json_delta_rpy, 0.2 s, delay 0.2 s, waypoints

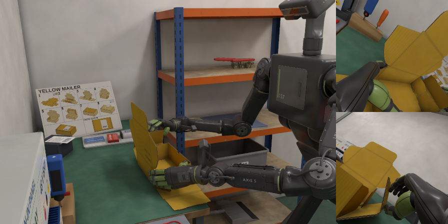R 561 -326 84, 74 43 -51, 44 26 86, 33, tips 15 23 125, 21 71 126, 4 71 125, -12 71 122, -27 73 109. L 567 -41 65, 7 -97 -25, -99 -10 10, 96, tips 18 21 118, 21 -116 118, 4 -114 121, -13 -115 117, -28 -106 101. Base. Camera 820 932 556, -25 -93 -27, -96 26 -3

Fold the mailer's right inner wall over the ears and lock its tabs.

{"right": {"position": {"x": -2.7, "y": 23.1, "z": -6.0}, "rotation": {"roll": -0.4, "pitch": 0.2, "yaw": 11.8}, "grip": 0.42, "thumb": {"thumb_x": -0.1, "thumb_y": -4.2, "thumb_z": 0.0}, "index": {"index_x": 0.0, "index_y": 5.2, "index_z": 0.1}, "middle": {"middle_x": 0.0, "middle_y": 4.3, "middle_z": 0.0}, "ring": {"ring_x": 0.0, "ring_y": 4.8, "ring_z": 0.0}, "little": {"little_x": 0.0, "little_y": 4.3, "little_z": 0.0}}, "left": {"position": {"x": -0.8, "y": 0.3, "z": -2.2}, "rotation": {"roll": 0.3, "pitch": 0.0, "yaw": 0.0}, "thumb": {"thumb_x": -3.1, "thumb_y": -0.2, "thumb_z": -0.2}, "index": {"index_x": -0.2, "index_y": 0.6, "index_z": -0.1}, "middle": {"middle_x": 0.0, "middle_y": 0.0, "middle_z": -0.5}, "little": {"little_x": 0.0, "little_y": 0.0, "little_z": 0.2}}, "base": {"forward": -0.1, "left": 0.0, "turn_left": 0.0}}
